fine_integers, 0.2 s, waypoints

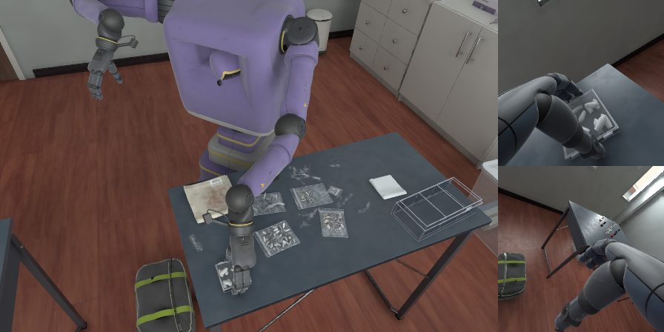R 450 -258 996, 0 0 -100, 100 0 0, 83, tips 17 -11 104, 26 92 107, 7 92 107. L 736 355 777, 16 -13 -98, -68 -73 -1, 76, tips 16 6 106, 26 -85 107, 7 -85 107. Camera 1108 574 1585, -64 -31 -70, -45 89 2
44996,-25805,99552,-22199,-22217,30,8260,1669,-1084,10422,2632,9176,10657,718,9176,10657,73590,35495,77659,28478,-11199,3099,7578,1645,588,10561,2632,-8550,10671,718,-8550,10671

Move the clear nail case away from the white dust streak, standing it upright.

45020,-25804,99543,-22209,-22216,18,8260,1666,-1081,10422,2632,9174,10657,718,9174,10657,73597,35514,77611,28493,-11202,3110,7763,1645,789,10461,2632,-8750,10671,718,-8750,10671
